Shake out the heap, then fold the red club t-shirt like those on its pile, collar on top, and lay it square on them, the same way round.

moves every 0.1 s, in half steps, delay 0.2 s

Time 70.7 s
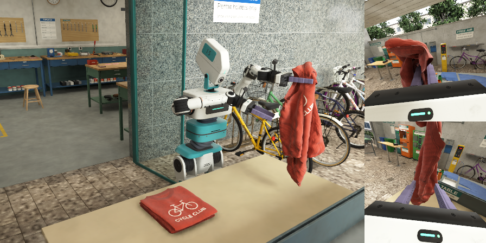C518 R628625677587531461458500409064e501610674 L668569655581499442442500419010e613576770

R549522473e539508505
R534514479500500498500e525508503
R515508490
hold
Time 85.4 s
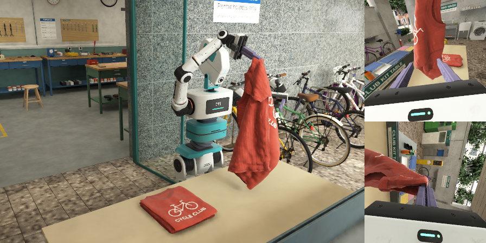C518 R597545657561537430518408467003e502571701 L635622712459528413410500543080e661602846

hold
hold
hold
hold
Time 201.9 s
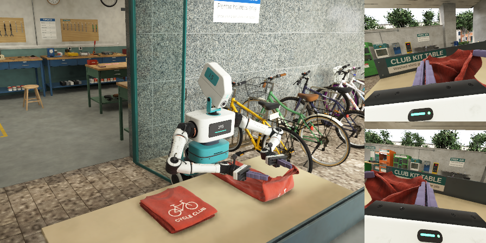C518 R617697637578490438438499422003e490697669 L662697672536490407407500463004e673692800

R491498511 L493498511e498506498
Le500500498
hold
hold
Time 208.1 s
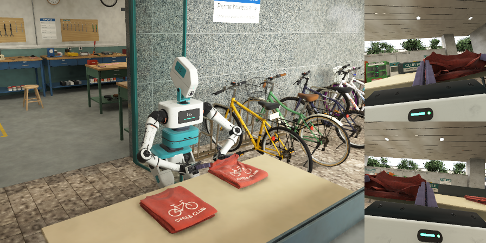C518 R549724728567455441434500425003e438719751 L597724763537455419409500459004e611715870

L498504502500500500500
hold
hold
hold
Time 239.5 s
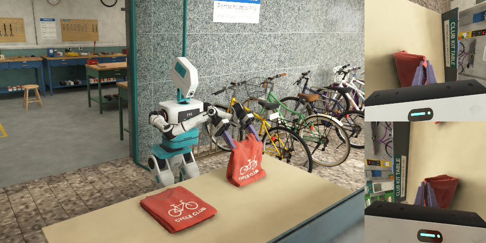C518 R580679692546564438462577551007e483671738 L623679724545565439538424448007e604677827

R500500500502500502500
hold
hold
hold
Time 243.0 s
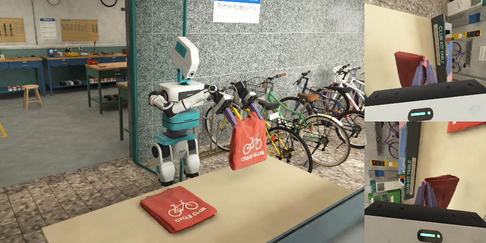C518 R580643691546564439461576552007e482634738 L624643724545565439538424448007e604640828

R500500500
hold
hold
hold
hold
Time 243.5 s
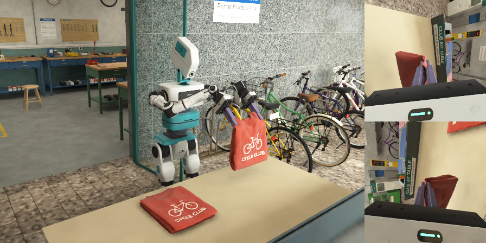C518 R579643691545564439461576552007e482634738 L624643724545565439538424448007e604640827

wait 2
B501500497
B501500491
B500500484
B499500476
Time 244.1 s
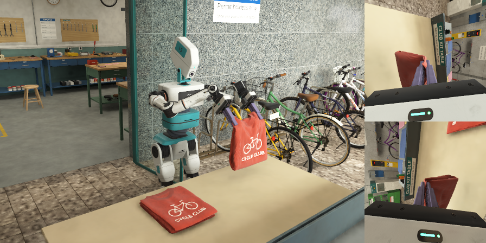C518 R579643691545564438462576552007e482634738 L623643724545565439538424448007e604640827

R496498499 L496498501 B500500468
L496498499 B500500460
B500500454
R498500500 B500500448
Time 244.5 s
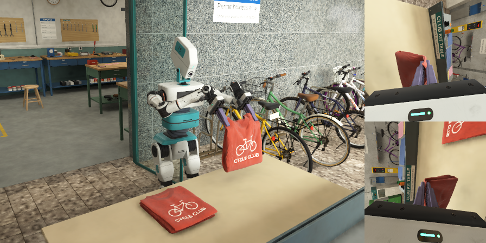C518 R564643684540564435466577555007e474634739 L611643713540565435534424445007e602640819

L498498500 B500500442
B500500436
B500500432
R498498500 L498500500 B500500428
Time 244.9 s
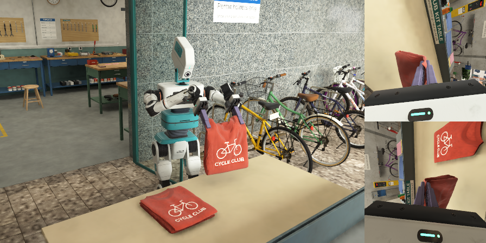C518 R534643675528564429476576560007e455634744 L585643695528565429524424440007e594640802

R498498500500502500500 B500500424
B500500422
R498500500 B500500420
B500500419
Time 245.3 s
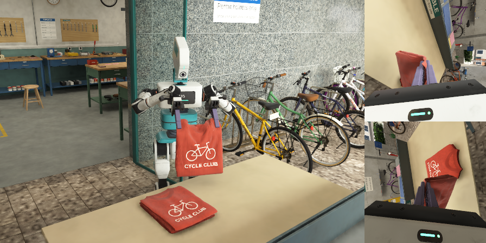C518 R492643670511564424490576564006e431634755 L546643678512565425510424436007e580640781

B500500419
B500500419
B500500420
B500500423
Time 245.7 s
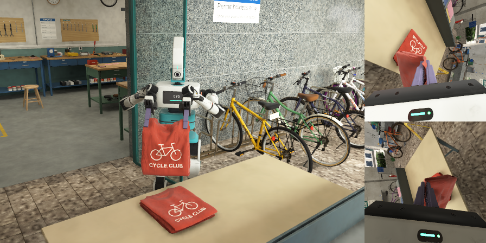C518 R446643676492564424506576564006e408634773 L500643670493565424494424435007e558640762

B500500426
B500500429
B500500433
B500500438
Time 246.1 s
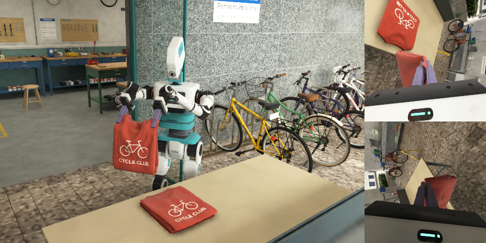C518 R405643692474564428521576561006e391634796 L456643674475565428479424439007e534640749

R502498500 B500500443
B500500449
L502498500 B500500456
R502500500 B500500463
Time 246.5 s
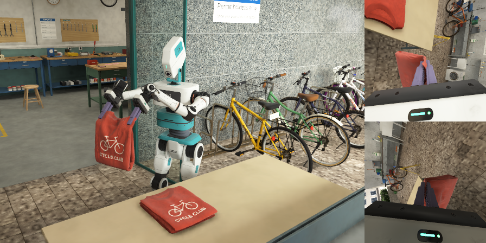C518 R376643711461564434532576556006e381634817 L423643684462565434468424444007e512640743

L502500500 B500500470
L502500500 B500500477
R502500498 B500500485
R504500497 L504500497 B500500493
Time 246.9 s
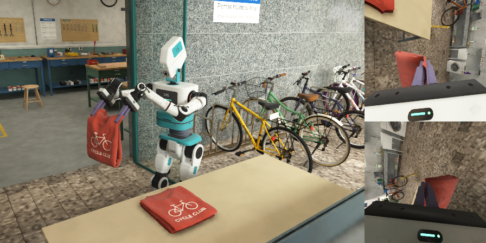C518 R362643724455564438538576552006e378634830 L406643692456565438462424447007e499640741

B502500499
B508500501
B516500500
L498502498 B524500499
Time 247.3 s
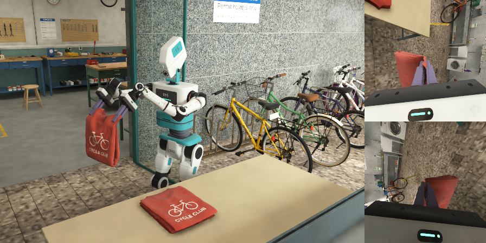C518 R359643727453564440539577551006e377634833 L402643693454565439461424449007e496640741

B531500500
B537500500
B543500500
B549500500
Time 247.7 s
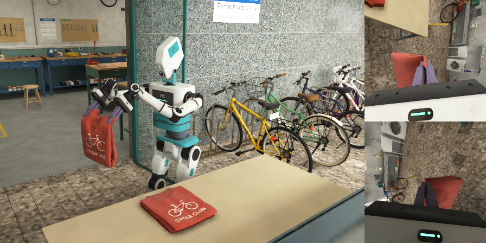C518 R352643718453564440539576551006e371634825 L395643684454565439461424449007e490640733

B555500500
B559500500
B562500500
B565500500
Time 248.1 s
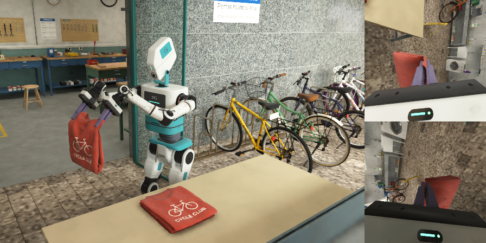C518 R338643700453564440539576551006e358634808 L381643666454565439461424449007e477640716

B568500500
B569500500
B570500500
B570500500
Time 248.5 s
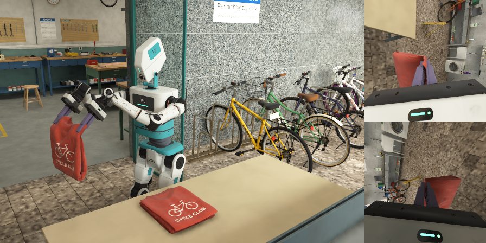C518 R320643676453565440539576551006e341634785 L363643643454565439461424448007e459640693

B569500500
B567500500
B564500499
R500498500 B561500499
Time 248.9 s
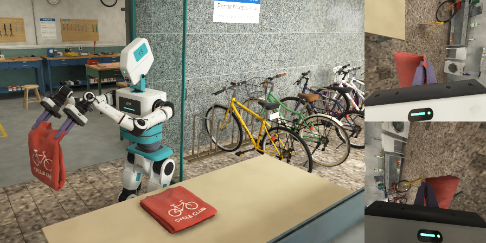C518 R303643654453565440539576551006e322634760 L347643621454565440461424448007e441640668

B557500500
B553500500
B548500500
B542500500
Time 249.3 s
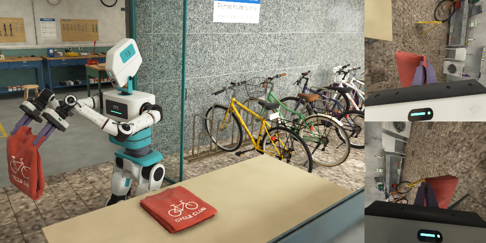C518 R286643633453565440539576551006e305634739 L330643599454565440461424448007e424640647

B535500500
B528500500
B521500500
B514500500
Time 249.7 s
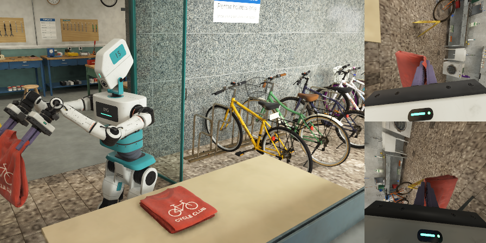C518 R273643616453565440539576551006e293634724 L317643583454565440461424448007e412640631

B506500500
B501500503
B500500509
B500500516
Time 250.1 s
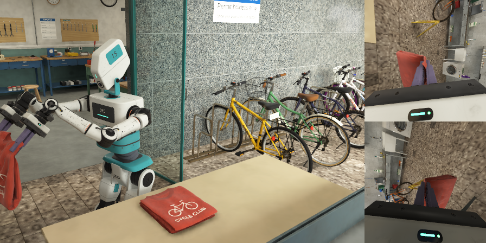C518 R270643612453565440539576551006e289634718 L314643579454565440461424448007e408640626

B500500524
L502500498 B500500532
R504498499 L504498499 B501500539
B501500546
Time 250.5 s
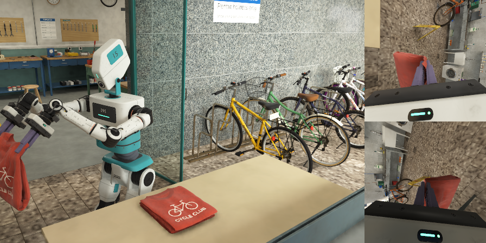C518 R278643605457565437536576553006e290634713 L324643574457565437464424446007e413640627

R502500498500498500500 B500500553
L502500500 B500500558
B500500563
B500500568
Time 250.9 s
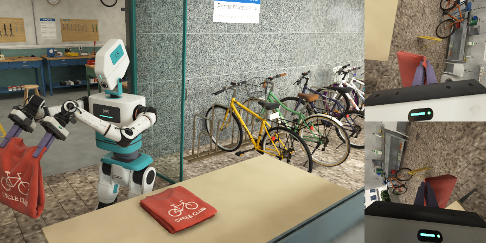C518 R300643587467565431527576559006e296634697 L350643563467565431472424442007e429640629

R502500500 B500500572
B500500575
L502500502500498500500 B500500578
B500500580
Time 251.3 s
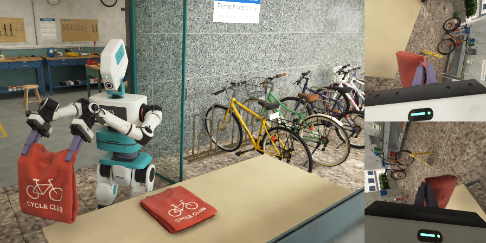C518 R336643568483565426514576563006e307634676 L389643556482565426485424437007e452640636

B500500581
L500498500 B500500581
B500500581
B500500580
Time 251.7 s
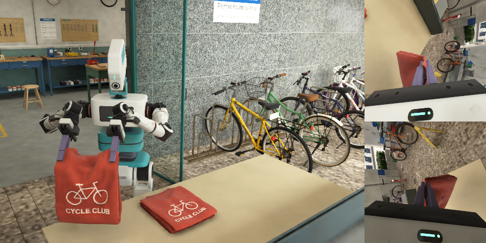C518 R381643556501565424499576565006e326634654 L435643558502565424501424435007e477641651

B500500577
B500500575
B500500572
B500500568
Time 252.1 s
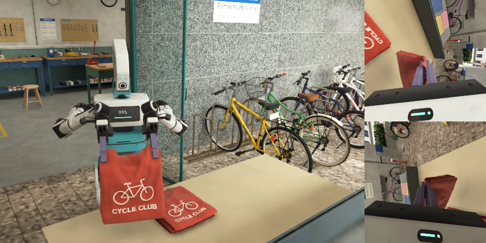C518 R426643556520565426483576562006e350634637 L479643571520565426517424438007e496640671

B500500562
B500500557
B500500552
L498500500 B500500546
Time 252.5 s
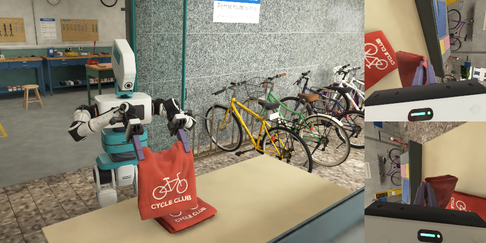C518 R463643564534565432471576558006e373634628 L512643589535565432529424442007e509640692

R498500500 B500500538
L498500498 B500500531
R496500499 B500500524
R498498498 B500500517
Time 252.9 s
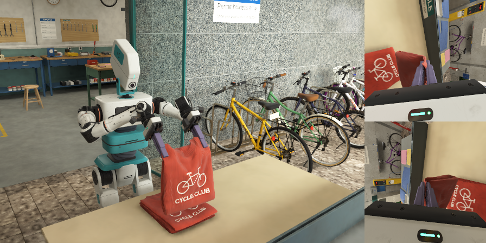C518 R486643574543565437463576553006e389634624 L531643605543565437537424447007e515640707

R498498498 L498498498 B500500508
hold
R498500498
hold
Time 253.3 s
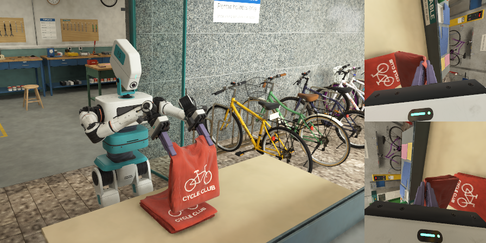C518 R493643577546565439461576551006e395634623 L537643610546565439539424448007e516640713

hold
hold
hold
hold
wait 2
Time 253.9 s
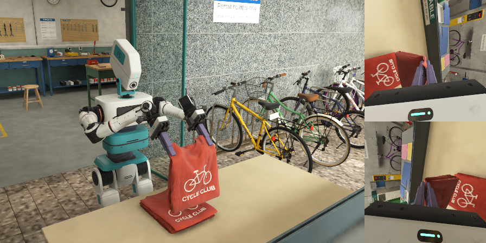C518 R493643577546565439461576551006e395634623 L536643610546565439539424448007e516640713

hold
R503506494 L500506498
R508514485 L499514496
R511522478500500502500 L499524492500500502500
R513528476 L499528492500502502500
R511534478500500500500 L499534494
